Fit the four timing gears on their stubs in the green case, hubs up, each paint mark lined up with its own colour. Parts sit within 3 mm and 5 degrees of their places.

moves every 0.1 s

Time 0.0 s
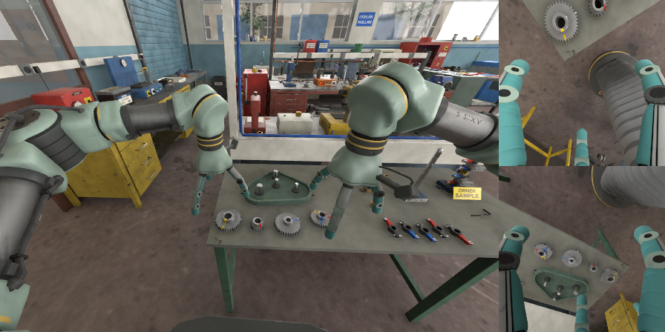C534 R552576324500600500400500507142t500418647i571541647m429541647e614538298 L479588348500600500600500494142t500582647i571459647m429459647e415534319 E504534

R500499499 L500499499
B502501503
B509502509
L499499499 B518505518
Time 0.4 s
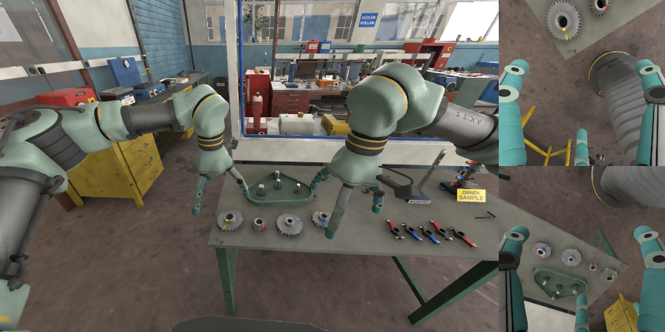C534 R552576324500600500400500507142t500418647i571541647m429541647e614539298 L479587349500600500600500493142t500582647i571459647m429459647e415534320 E504534

R498500502 B527508528
B535511537
B542512544
B547514548
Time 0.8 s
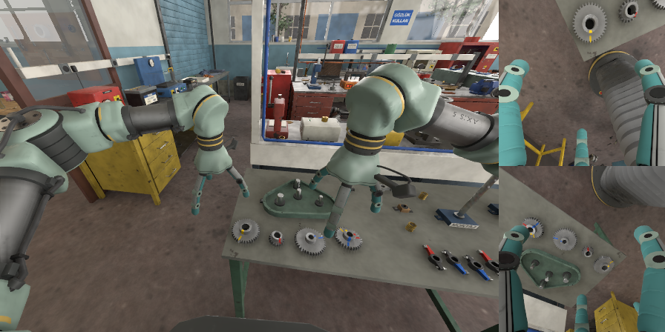C534 R552576324500600500400500507142t500418647i571541647m429541647e615539294 L478588349500600500600500494142t500582647i571459647m429459647e417534318 E504534

B550515552
B551516553
B550516553
B547516550
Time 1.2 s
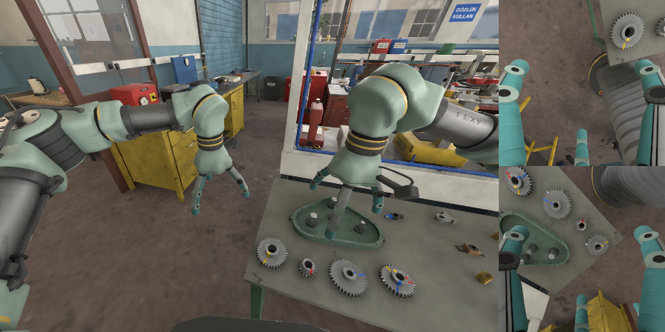C534 R552576323500600500400500507142t500418647i571541647m429541647e615538292 L478588348500600500600500494142t500582647i571459647m429459647e417534317 E504534

B544514546
B538512540
B531509533
B523507525
